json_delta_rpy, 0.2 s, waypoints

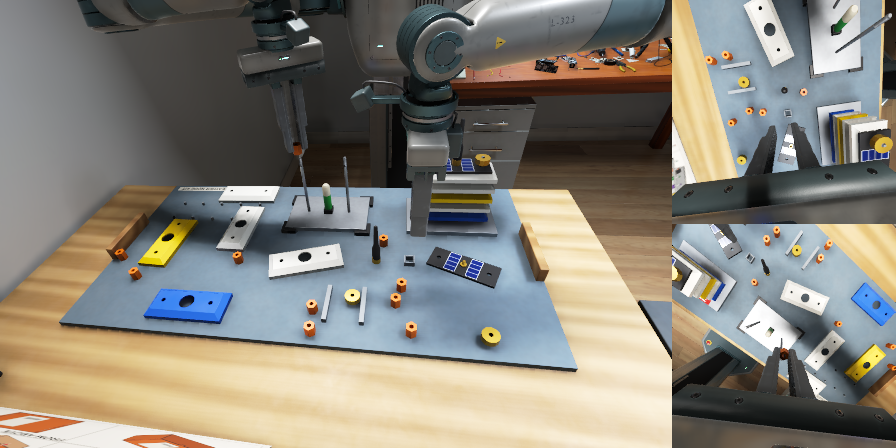R 482 -204 1052, 1 0 -100, 50 -87 0, 15. L 612 18 979, 0 0 -100, -100 0 0, 28. Base. Camera 1049 -15 1344, -75 -17 -64, -15 98 -9

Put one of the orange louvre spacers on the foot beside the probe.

{"right": {"position": {"x": -12.0, "y": -0.6, "z": -4.7}, "rotation": {"roll": 0.0, "pitch": 0.2, "yaw": 0.0}, "grip": 0.07}, "left": {"position": {"x": 0.1, "y": -0.1, "z": 0.0}}}
